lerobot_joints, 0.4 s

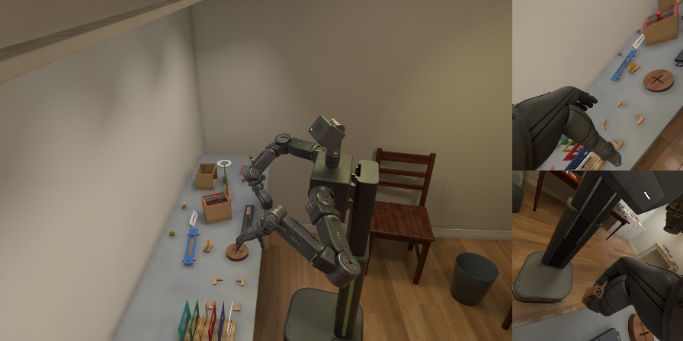R joints 87 32 -102 104 123 -72 -87, 364 -41 964, 0 1 -100, -86 50 1, 9, tips 12 24 104, 13 54 106, 5 37 61, -8 34 54, -18 33 49. L joints -65 60 94 138 89 -82 17, 301 424 1127, 0 0 -100, -100 0 0, 81, tips 13 10 103, 18 -89 104, 3 -90 105, -11 -90 102, -24 -88 86. Torso joints 764. Base. Camera -23 1414 2079, 25 -83 -50, -96 -28 -2
{"right_j1.pos": 87.4, "right_j2.pos": 32.0, "right_j3.pos": -101.9, "right_j4.pos": 104.5, "right_j5.pos": 122.8, "right_j6.pos": -71.6, "right_j7.pos": -87.0, "right_grip.pos": 12, "right_thumb_x.pos": 12.5, "right_thumb_y.pos": 23.6, "right_thumb_z.pos": 104.3, "right_index_x.pos": 12.5, "right_index_y.pos": 54.3, "right_index_z.pos": 105.6, "right_middle_x.pos": 5.2, "right_middle_y.pos": 36.7, "right_middle_z.pos": 61.4, "right_ring_x.pos": -8.2, "right_ring_y.pos": 33.8, "right_ring_z.pos": 54.3, "right_little_x.pos": -18.3, "right_little_y.pos": 33.3, "right_little_z.pos": 49.4, "left_j1.pos": -64.5, "left_j2.pos": 59.6, "left_j3.pos": 93.9, "left_j4.pos": 137.6, "left_j5.pos": 89.4, "left_j6.pos": -81.7, "left_j7.pos": 17.3, "left_grip.pos": 100, "left_thumb_x.pos": 12.7, "left_thumb_y.pos": 10.3, "left_thumb_z.pos": 103.3, "left_index_x.pos": 17.7, "left_index_y.pos": -89.0, "left_index_z.pos": 104.3, "left_middle_x.pos": 3.3, "left_middle_y.pos": -89.5, "left_middle_z.pos": 105.3, "left_ring_x.pos": -10.5, "left_ring_y.pos": -90.1, "left_ring_z.pos": 102.1, "left_little_x.pos": -23.7, "left_little_y.pos": -87.9, "left_little_z.pos": 85.7, "t1.pos": 763.7, "forward.pos": 0.0, "left.pos": 0.0, "turn_left.pos": 0.0}

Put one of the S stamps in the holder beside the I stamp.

{"right_j1.pos": 87.3, "right_j2.pos": 31.8, "right_j3.pos": -101.8, "right_j4.pos": 104.3, "right_j5.pos": 122.8, "right_j6.pos": -71.7, "right_j7.pos": -87.0, "right_grip.pos": 0, "right_thumb_x.pos": 12.5, "right_thumb_y.pos": 27.6, "right_thumb_z.pos": 104.3, "right_index_x.pos": 13.6, "right_index_y.pos": 50.1, "right_index_z.pos": 104.5, "right_middle_x.pos": 5.2, "right_middle_y.pos": 36.7, "right_middle_z.pos": 59.5, "right_ring_x.pos": -8.2, "right_ring_y.pos": 33.8, "right_ring_z.pos": 52.3, "right_little_x.pos": -18.1, "right_little_y.pos": 33.3, "right_little_z.pos": 47.3, "left_j1.pos": -64.6, "left_j2.pos": 59.7, "left_j3.pos": 93.7, "left_j4.pos": 137.4, "left_j5.pos": 89.3, "left_j6.pos": -81.6, "left_j7.pos": 17.3, "left_grip.pos": 100, "left_thumb_x.pos": 12.7, "left_thumb_y.pos": 10.3, "left_thumb_z.pos": 103.3, "left_index_x.pos": 17.7, "left_index_y.pos": -89.0, "left_index_z.pos": 104.3, "left_middle_x.pos": 3.3, "left_middle_y.pos": -89.5, "left_middle_z.pos": 105.2, "left_ring_x.pos": -10.5, "left_ring_y.pos": -90.1, "left_ring_z.pos": 102.1, "left_little_x.pos": -23.7, "left_little_y.pos": -87.9, "left_little_z.pos": 85.7, "t1.pos": 763.8, "forward.pos": 24.9, "left.pos": -73.4, "turn_left.pos": 10.4}
